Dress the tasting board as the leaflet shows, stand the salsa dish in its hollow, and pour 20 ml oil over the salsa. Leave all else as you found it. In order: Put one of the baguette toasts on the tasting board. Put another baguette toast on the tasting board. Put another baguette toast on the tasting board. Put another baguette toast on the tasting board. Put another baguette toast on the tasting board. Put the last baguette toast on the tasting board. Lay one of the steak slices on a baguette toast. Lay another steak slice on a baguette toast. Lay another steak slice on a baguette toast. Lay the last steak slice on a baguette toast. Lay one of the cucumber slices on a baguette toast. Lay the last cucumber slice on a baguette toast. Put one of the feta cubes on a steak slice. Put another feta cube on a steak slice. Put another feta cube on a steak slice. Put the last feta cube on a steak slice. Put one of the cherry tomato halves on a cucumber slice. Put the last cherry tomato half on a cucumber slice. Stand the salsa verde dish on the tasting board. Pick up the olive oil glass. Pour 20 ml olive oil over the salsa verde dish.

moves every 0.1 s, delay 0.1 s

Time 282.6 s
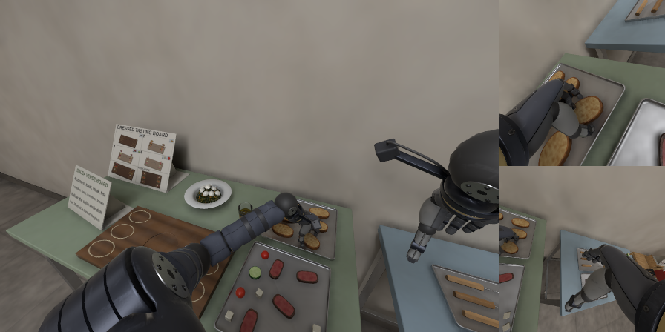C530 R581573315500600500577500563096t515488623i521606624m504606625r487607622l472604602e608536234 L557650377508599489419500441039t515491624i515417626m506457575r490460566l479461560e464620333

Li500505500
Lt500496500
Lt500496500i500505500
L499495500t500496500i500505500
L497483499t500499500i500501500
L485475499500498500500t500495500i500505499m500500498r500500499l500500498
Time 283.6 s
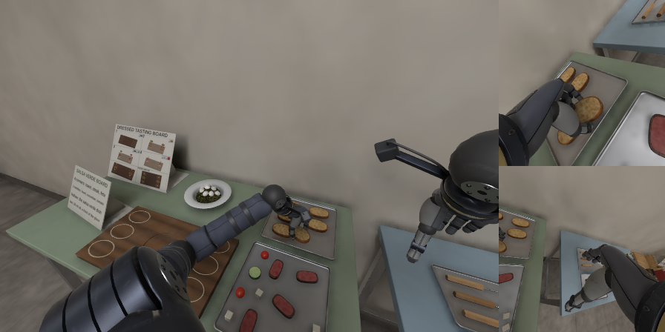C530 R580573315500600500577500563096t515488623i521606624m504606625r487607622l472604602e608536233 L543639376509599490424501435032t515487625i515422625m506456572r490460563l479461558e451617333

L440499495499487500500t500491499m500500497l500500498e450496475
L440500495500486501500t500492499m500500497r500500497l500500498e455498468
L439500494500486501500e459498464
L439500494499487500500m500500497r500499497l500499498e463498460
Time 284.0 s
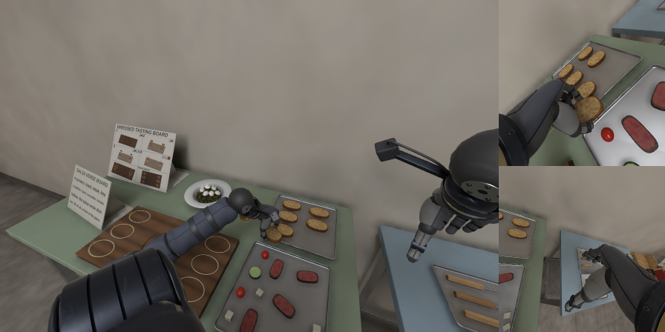C530 R581572315500600500577500563096t515488623i521606624m504606625r487607622l472604602e608536233 L517638374511599492438501421031t515486624i515423625m506456568r490460560l479460555e429615322

L439500495499487501500e468500456
L439500496500487501500
L440501495500488501500m500499498r499499499l500499499
L448501495500491501500
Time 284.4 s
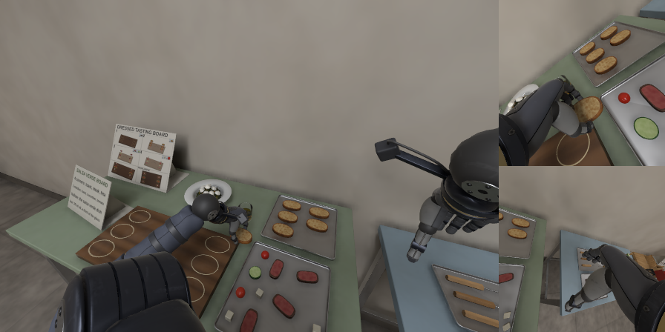C530 R581572315500600500577500563096t515488623i521606624m504606625r487607622l472604602e608536233 L491638372513599494455501411031t515486624i515423625m506456565r490459558l479460553e415615303

L460500497500494501500
L475501498499496501500
L489501500
hold
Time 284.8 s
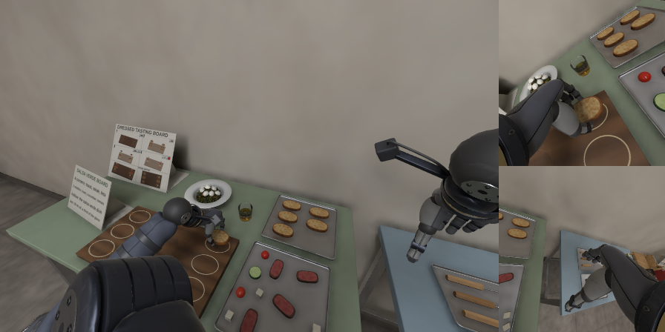C530 R581572315500600500577500563096t515488623i521606624m504606625r487607622l472604602e608536234 L472638370513599495465500406031t515486624i515423625m506455564r490458557l478459552e409614290

L500500500
hold
L500504499
L499512499
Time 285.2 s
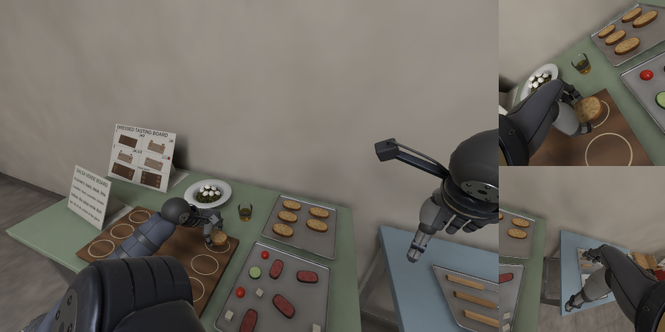C530 R581572315500600500577500563096t515488623i521606624m504606625r487607622l472604602e608536233 L472638370513599495465500406031t515486624i515423625m506455564r490458557l478459552e409614289

L499516499
L500516500
L500511500t500496500i501504500
Lt500501500i500501500
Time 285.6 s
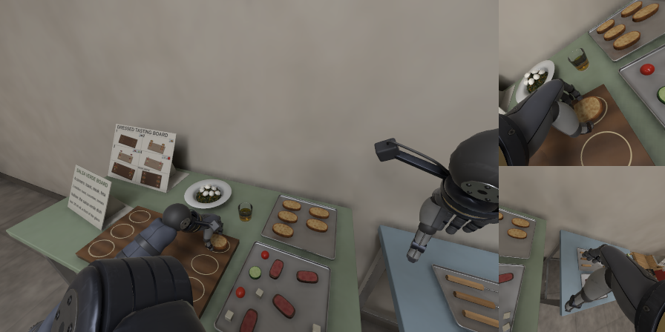C530 R581572315500600500577500563096t515488623i521606624m504606625r487607622l472604602e608536233 L472645370513599495465499406031t515486624i515423625m506455564r490458557l478459552e410615287

Lt500502500i500499500
Lt500503500i500497500
Lt500503500i500496500
Lt500505500i500493500m500501503r500500502l500500502
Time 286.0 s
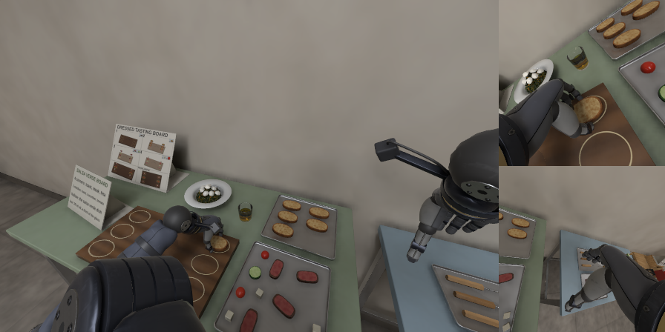C530 R581572315500600500577500563096t515488623i521606624m504606625r487607622l472604602e608536233 L472645370513599495465500406036t515489624i515420625m506455564r490458557l478459552e410615287

Lt500504500m500501506l500501504
Lt500502500m500500506r500501506
Lm500500506r500500504l501502504
L502494500m500500504r500500504
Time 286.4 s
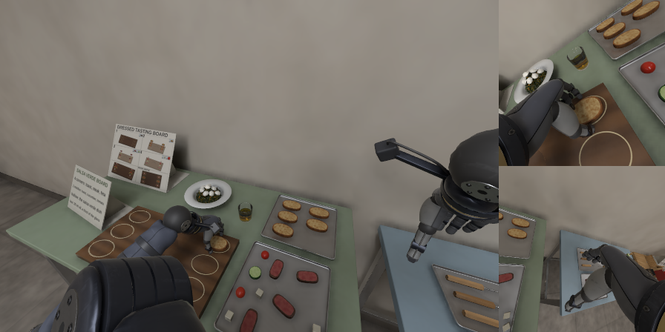C530 R581572315500600500577500563096t515488623i521606624m504606625r487607622l472604602e608536233 L472645370513599495465500406042t515493624i515414625m506456571r490459562l478460556e410615287

L507484501m500500503r500500502l501501503
L520480505501500500500m500500502r500500502
L539483510501500501500
L553488513500501502500t500501500i500499500r500501501
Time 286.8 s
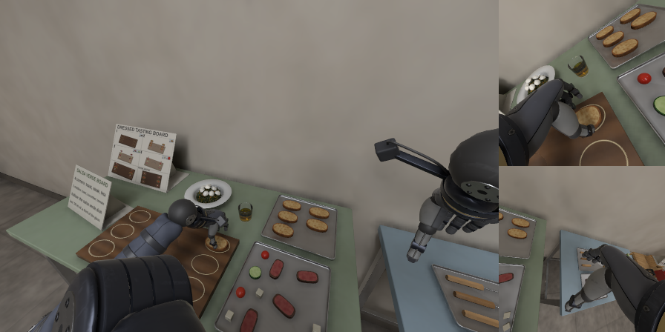C530 R581572315500600500577500563096t515488623i521606624m504606625r487607622l472604602e609536234 L481638372512599496465500406042t515493624i515414625m506456574r490459565l479461559e413616297

L558493514501501502500r500501501
L559497514501500502500
L559499514501500502500
L559499514501501502500
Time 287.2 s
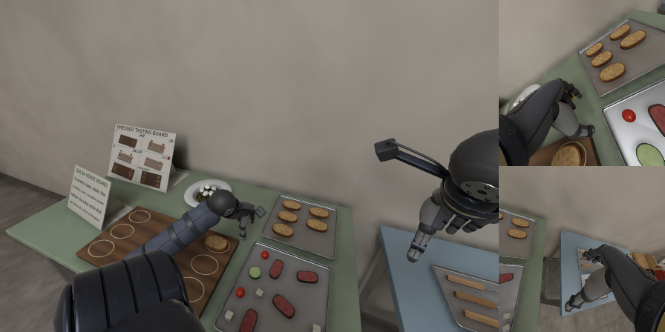C530 R580572315500600500577500563096t515488623i521606624m504606625r487607622l472604602e608536233 L504636378509600496464500407043t515493624i515413625m506456574r490460566l479461559e423616315

L559500514501501502500
L559500514501501502500
L560501513501501502500
L560502513502501502500
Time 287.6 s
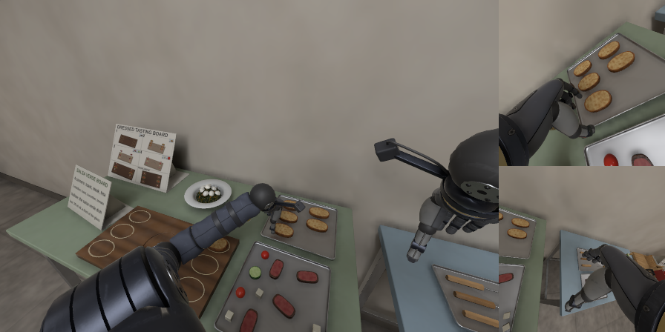C530 R580572315500600500577500563096t515488623i521606624m504606625r487607622l472604602e608536233 L529636385504600498463499407043t515493624i515413625m506456574r490460566l479461559e445617331

L560504513
L560507513501501501500
L559509512501501501500
L551510510501501501500
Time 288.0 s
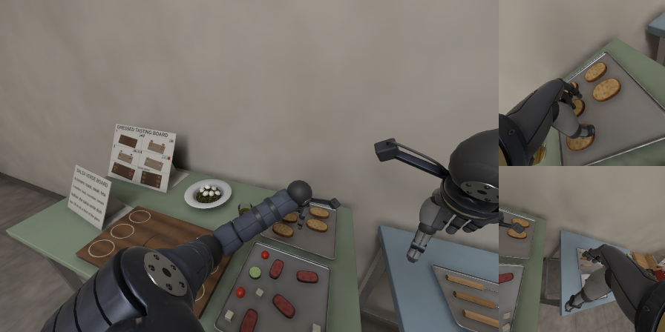C530 R580572315500600500577500563096t515488623i521606624m504606625r487607622l472604602e608536233 L555638391501600499463500407043t515493624i515413625m506456574r490460566l479461559e472616337

L539510507
L524507503
L510504500
hold
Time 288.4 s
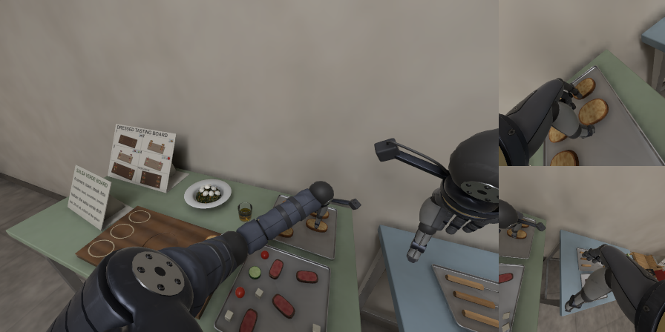C530 R580572315500600500577500563096t515488623i521606624m504606625r487607622l472604602e608536233 L569641394500600500462500407043t515493624i515413625m506456574r490460566l479461559e488613337

L500501499
L500500499500500500500
hold
hold
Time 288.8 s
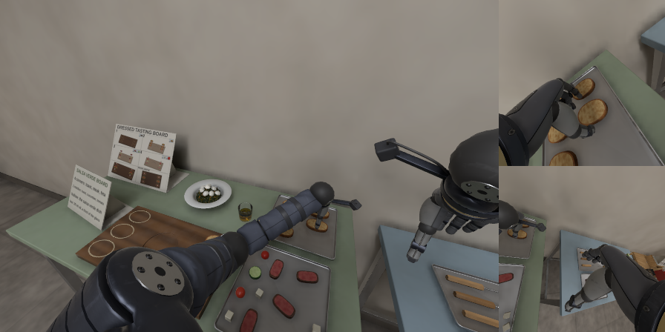C530 R580572315500600500577500563096t515488623i521606624m504606625r487607622l472604602e608536233 L569641394500600500462500407043t515493624i515413625m506456574r490460566l479461559e489613337

hold
L501509500
L501517500
L501520499
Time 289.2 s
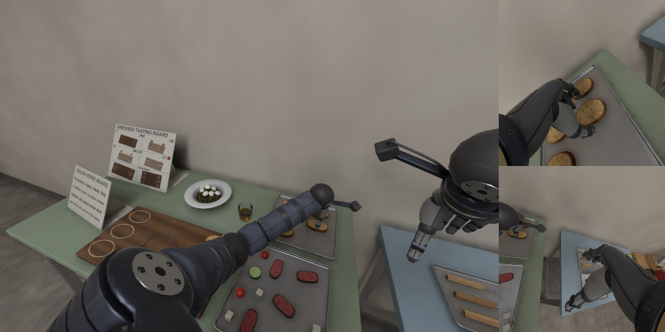C530 R581572315500600500577500563096t515488623i521606624m504606625r487607622l472604602e608536233 L569645394500600500462500407043t515493624i515413625m506456574r490460566l479461559e489614336

L501517500t500496500i500504500
L500511500t500495500i500505500
Li500505500
L499502499t500496500i500505500
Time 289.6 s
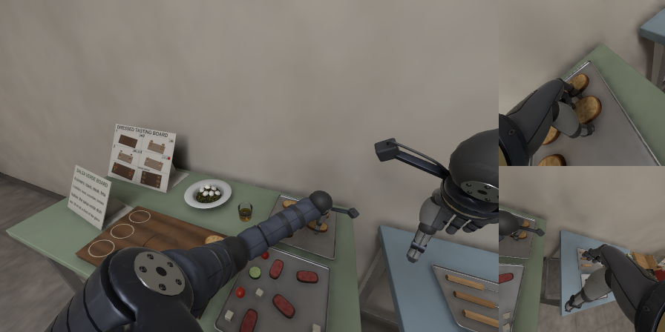C530 R581572315500600500577500563096t515488623i521606624m504606625r487607622l472604602e608536234 L570650394500600500462500407038t515490624i515416625m506456574r490460566l479461559e489615335

Lt500496500i500505500
Li500505500
Lt500496500i500505500
L500500500t500496500i500505500
L499489500t500496500i500501500
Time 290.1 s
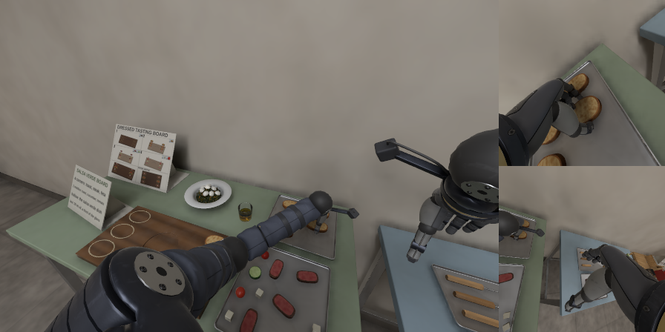C530 R581572315500600500577500563096t515488623i521606624m504606625r487607622l472604602e608536234 L570650394500600500462500407034t515487624i515420625m506456574r490460566l479461559e489616335

L497474500i501504500
L485460501t501493499i501508499m500500497r500500497l500500498
L469456502l501500497
L453466503t501492499i501509499m500500497r500500497
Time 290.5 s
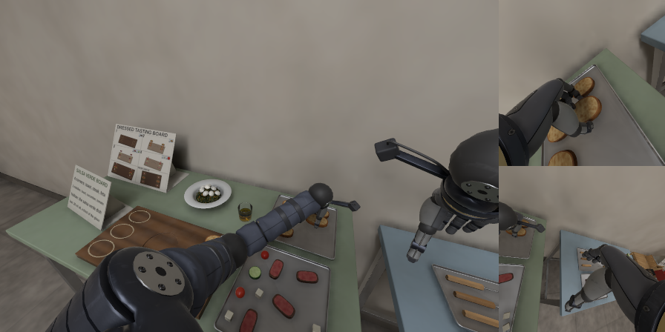C530 R580572315500600500577500563096t515488623i521606624m504606625r487607622l472604602e608536233 L567640394500600500462500407032t515486624i515421625m506456574r490460565l479461559e487614337

L442480503m500500497r500500497l501499497
L436490504m500500497e443499503
L435496504t500492499m500500497r500500497l500500498e439497499
L435499503m500500497r500499497l500500498
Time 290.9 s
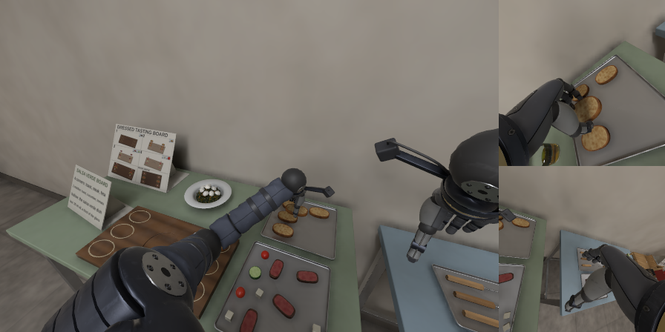C530 R581572315500600500577500563096t515488623i521606624m504606625r487607622l472604602e608536233 L540629396500600501462501407031t515485624i515422625m506456569r490460561l479460555e460613339

L435500503
L435500503m500500497r500499498l500499498
L436500503
L436500503
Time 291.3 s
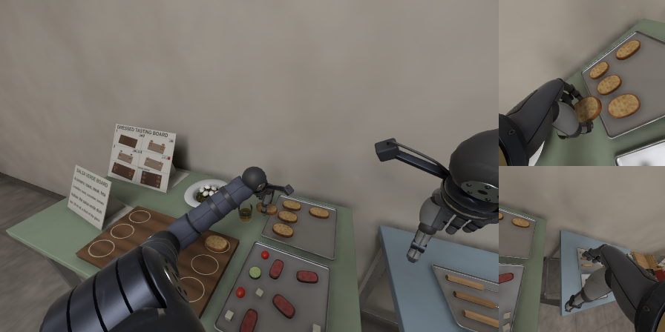C530 R581572315500600500577500563096t515488623i521606624m504606625r487607622l472604602e608536233 L515629397501600500462500407031t515485624i515422625m506456566r490459558l479460553e441611335

L436499504500499501500m500499499r500499499l500499499
L436499504
L436500503
L436501503
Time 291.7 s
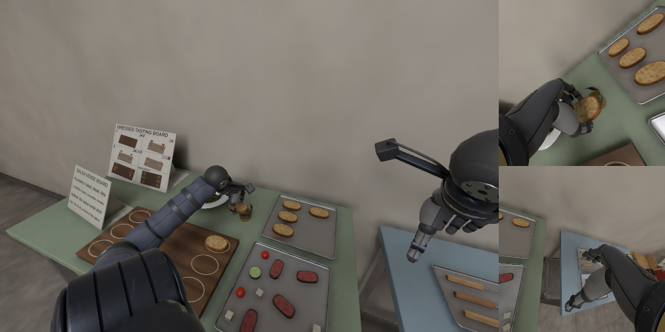C530 R581572315500600500577500563096t515488623i521606624m504606625r487607622l472604602e608536233 L486629398500600500463501407031t515485624i515422625m506455564r490458557l478459552e422609323

L436500503
L436500504
L436500504
L436500503
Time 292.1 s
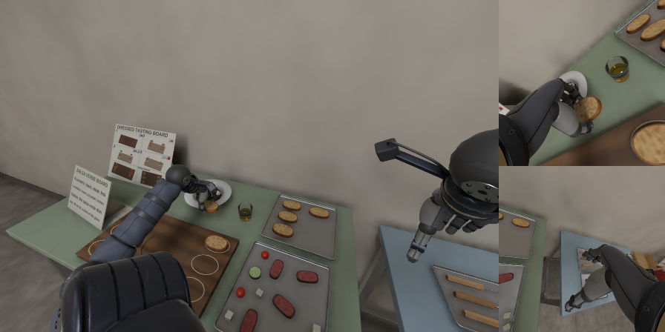C530 R581572315500600500577500563096t515488623i521606624m504606625r487607622l472604602e608536233 L458629400500600500463501407031t515485624i515422625m506455564r490458557l478459552e414610311

L436500503
L436501503t501492499i500508499r500499500
L437502503
L437505503
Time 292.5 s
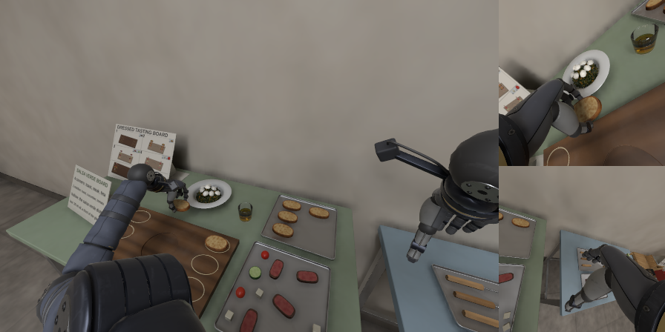C530 R581572315500600500577500563096t515488623i521606624m504606625r487607622l472604602e608536233 L426629401500600500463500407031t515485624i515422625m506455564r490458557l478459552e409607305

L437507503
L438511503
L442515503
L454515503500499501500
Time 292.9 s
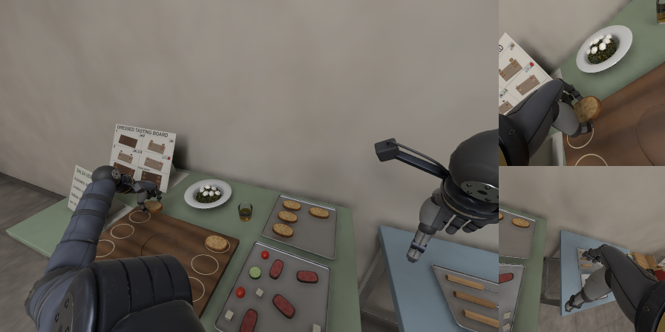C530 R581572315500600500577500563096t515488623i521606624m504606625r487607622l472604602e608536233 L398634403501600500463500407031t515485624i515422625m506455564r490457557l478459552e406602308

L468512502
L484507501
L495501500
hold
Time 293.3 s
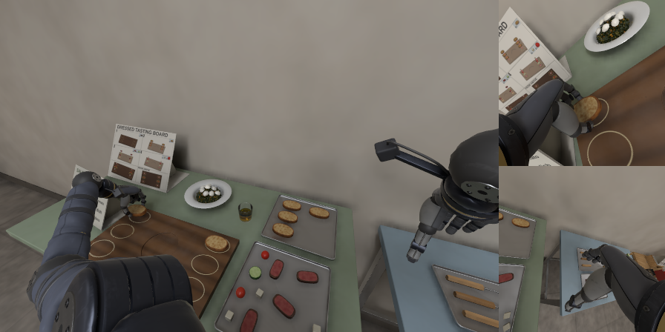C530 R581572315500600500577500563096t515488623i521606624m504606625r487607622l472604602e608536233 L386638403500600500463500407031t515485624i515422625m506455564r490457557l478459552e406600310

hold
L501508500
L501515501
L501516500
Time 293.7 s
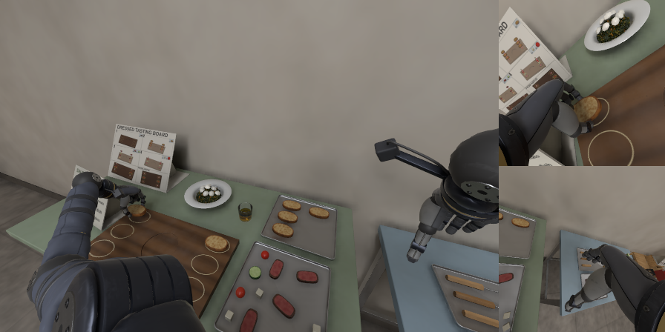C530 R581572315500600500577500563096t515488623i521606624m504606625r487607622l472604602e608536234 L386639403500600500464500407031t515485624i515422625m506455564r490457557l478459552e406600310

L501513500t501494500i501506500
L500507500t500498500i500502500
Lt500501500i500499500
Lt500502500i500498500
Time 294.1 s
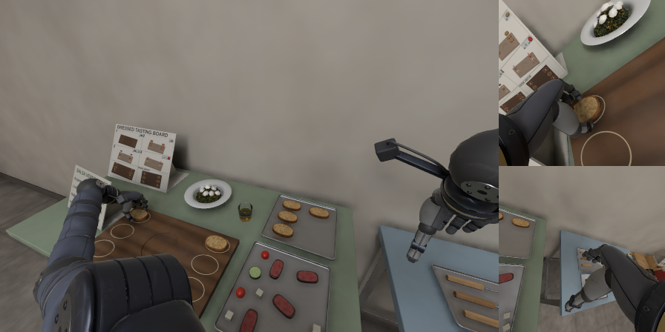C530 R581572315500600500577500563096t515488623i521606624m504606625r487607622l472604602e608536233 L387645403500600500464500407032t516485624i515422625m506455564r490457557l478459552e408602311

Lt500503500i500497500
Lt500504500i500496500
Lt500505500i500494500m500501505r500500503l500501501
Li500496500m500501507r500500504l501502505
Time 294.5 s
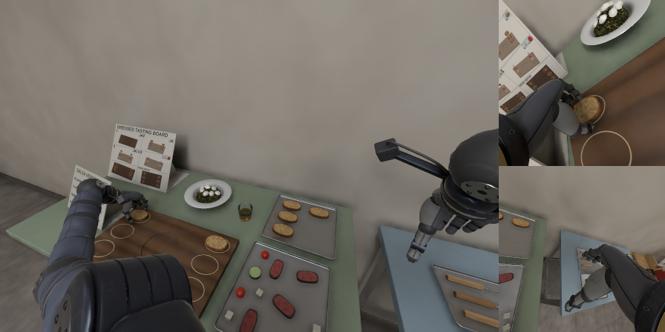C530 R581572315500600500577500563096t515488623i521606624m504606625r487607622l472604602e608536233 L386645403500600500464500407036t515488624i515418625m506455564r490457557l478459552e408602311

Lm500501507r500501504
L500497500m500500505r499500503l500501503
L501486500m500500503r500503504l500500502
L504474499m500500502r500502504l500500502
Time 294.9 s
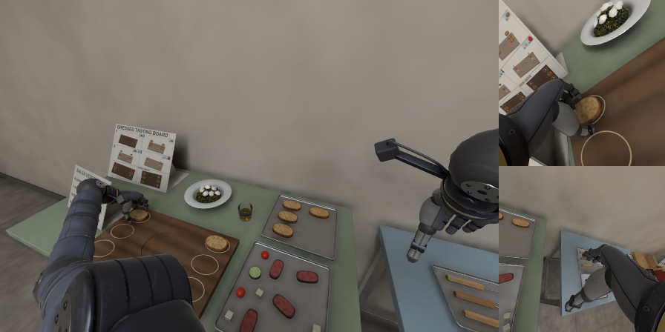C530 R581572315500600500577500563096t515488623i521606624m504606625r487607622l472604602e608536233 L387644403500600500464500407042t516492624i515415625m506457572r490458562l478461556e407601310

L519466499500500499500
L537464498m500500501r500500502l500500502
L551473497499500499500
L559486496
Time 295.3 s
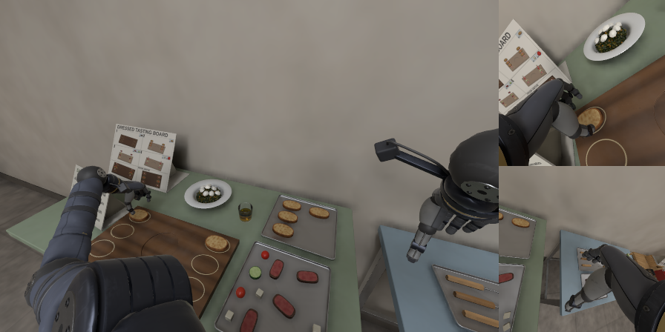C530 R581572315500600500577500563096t515488623i521606624m504606625r487607622l472604602e608536234 L398629403500600500464500407042t515492624i515415625m506457574r490460566l478461559e406602308

L562495496499499498500l501500501
L563499497
L563500497499500498500
L563500497500500497500
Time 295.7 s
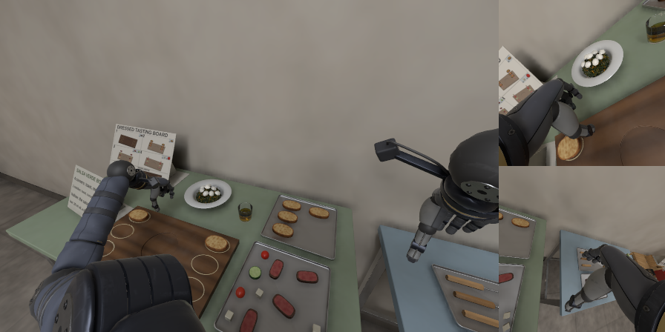C530 R581572315500600500577500563096t515488623i521606624m504606625r487607622l472604602e608536233 L425627401502600499465500406042t515492624i515415625m506457574r490460566l479461560e409607307

L562500497500500497500
L562500498499500498500e508502512
L562500501499500498500e509498519
L562500504
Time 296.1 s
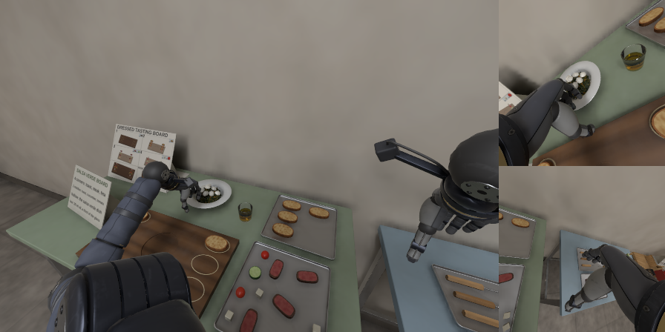C530 R581572315500600500577500563096t515488623i521606624m504606625r487607622l472604602e608536233 L450627400504600498465500406042t515492624i515415625m506457574r490460566l479461560e412609310

L562500507500499498500
L562499510500499497500
L561499514
L560500517499500498500
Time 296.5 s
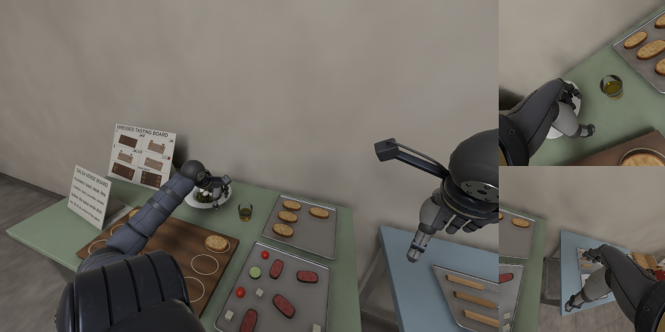C530 R580572315500600500577500563096t515488623i521606624m504606625r487607622l472604602e608536233 L481627404507600497466500406042t515492624i515415625m506457574r490460566l479461560e422605326

L559500520499500498500
L559500522500500498500
L559502522500499497500
L559504521
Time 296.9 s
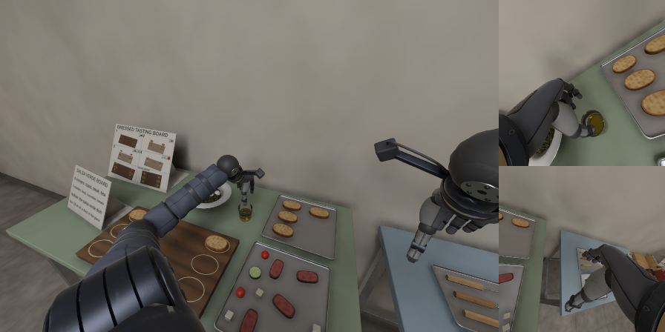C530 R581572315500600500577500563096t515488623i521606624m504606625r487607622l472604602e608536233 L507627413509600496466499406042t515492624i515415625m506457574r490460566l479461560e439602341

L560508519500500498500
L560513517
L557520514500500498500
L553525511
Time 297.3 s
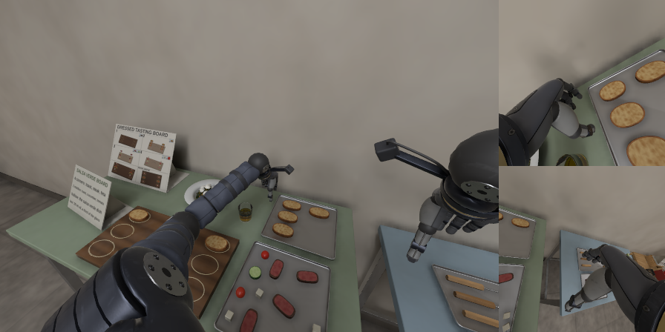C530 R580572315500600500577500563096t515488623i521606624m504606625r487607622l472604602e608536233 L529631421511599495467499406042t515492624i515415625m506457574r490460566l479461560e459604347

L542524507
L530520503501500499500
L515512500
hold
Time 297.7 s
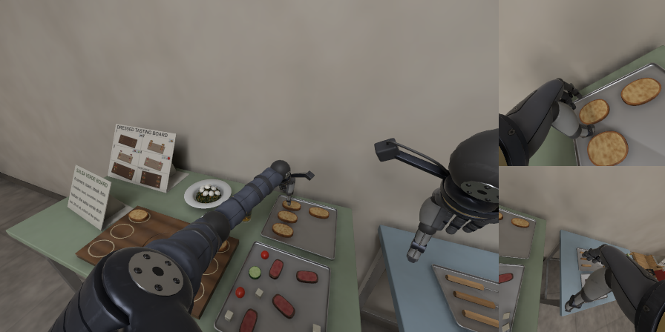C530 R580572315500600500577500563096t515488623i521606624m504606625r487607622l472604602e608536233 L549641424513599495467500406042t516492624i515415625m506457574r490460566l479461560e478604347

hold
hold
L501508500
L502516499
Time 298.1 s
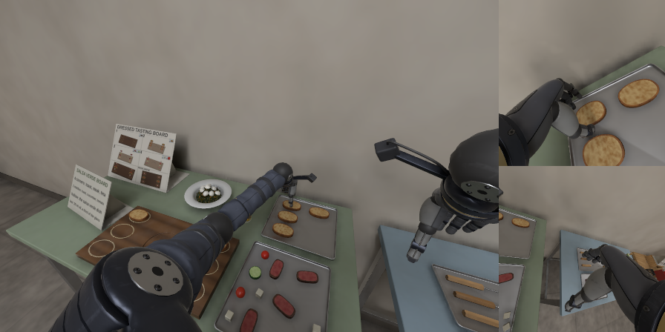C530 R581572315500600500577500563096t515488623i521606624m504606625r487607622l472604602e608536233 L549642424513599496467500406042t515492624i515415625m506457574r490460566l479461560e479605346

L502519499
L501516500t499496500i500504500
L500510500t499495500i500505500
Lt500495500
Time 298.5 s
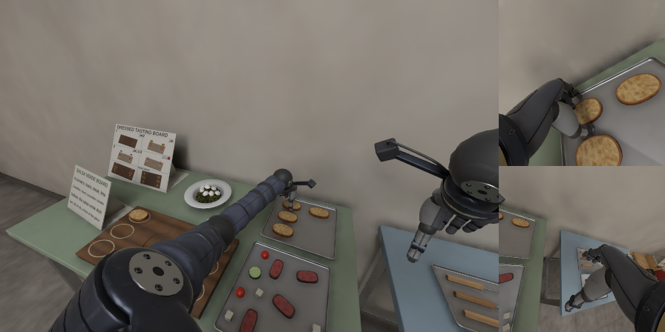C530 R580572315500600500577500563096t515488623i521606624m504606625r487607622l472604602e608536233 L550648424513599495467500406041t515492624i515415625m506457574r490460566l479461560e480606345

L500501499t500496500i500505500
Lt500496500i500505500
L500500500i500505500
Li501503500
